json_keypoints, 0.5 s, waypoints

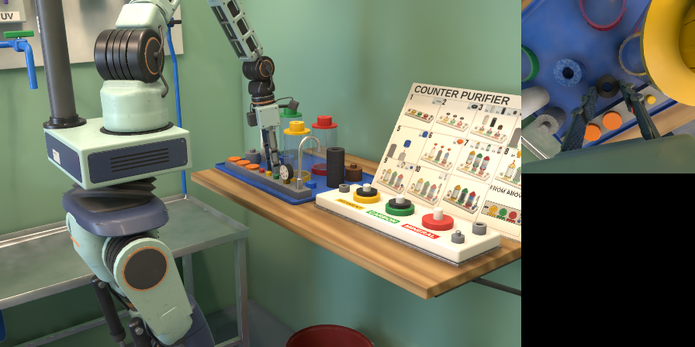R 491 174 28, 11 -5 -99, -35 -93 1, 47. Base. Camera -385 -1095 479, 52 80 -29, 83 -56 -3
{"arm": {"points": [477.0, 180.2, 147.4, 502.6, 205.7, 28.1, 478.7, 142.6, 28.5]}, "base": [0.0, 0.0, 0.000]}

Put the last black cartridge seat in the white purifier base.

{"arm": {"points": [477.3, 180.5, 147.9, 501.1, 201.0, 28.6, 481.0, 148.1, 29.0]}}
